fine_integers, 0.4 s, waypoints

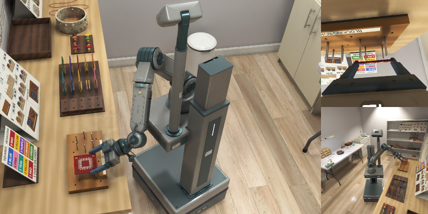R -115 617 100, 34 79 -50, -92 39 0, 95. Base. Camera -1066 977 1458, 56 -42 -71, -56 -82 4
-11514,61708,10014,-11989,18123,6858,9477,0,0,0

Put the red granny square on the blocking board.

-11406,61501,8489,-11938,18189,6979,8495,14,6,0
